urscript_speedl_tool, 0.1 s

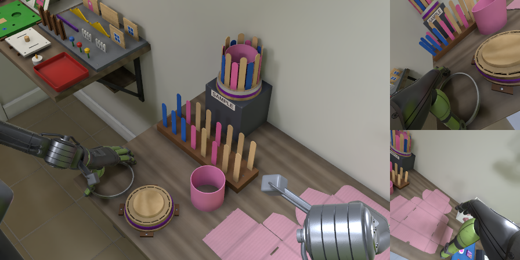R 218 616 320, 0 100 0, 71 0 70, 96, tips 15 -12 123, 21 106 124, 4 106 125, -13 107 122, -28 104 102. L -242 1009 744, 1 100 1, -72 1 -70, 96, tips 15 34 108, 21 -128 109, 4 -129 110, -13 -129 107, -30 -123 86. Base. Camera 1015, 0 73 68, 100 0 0

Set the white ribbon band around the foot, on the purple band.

speedl(in_tool([0.000, 0.000, 0.000, 0.00, 0.00, 0.00]), a=5) # right
rq_move(0) # right
set_thumb([0.000, 0.000, 0.000]) # right
set_index([0.000, 0.000, 0.000]) # right
set_middle([0.000, 0.000, 0.000]) # right
set_ring([0.000, 0.000, 0.000]) # right
set_little([0.000, 0.000, 0.000]) # right
speedl(in_tool([0.000, 0.000, 0.000, 0.00, 0.00, 0.00]), a=5) # left
rq_move(0) # left
set_thumb([0.000, 0.000, 0.000]) # left
set_index([0.000, 0.000, 0.000]) # left
set_middle([0.000, 0.000, 0.000]) # left
set_ring([0.000, 0.000, 0.000]) # left
set_little([0.000, 0.000, 0.000]) # left
set_base([0.000, 0.000, 0.00])
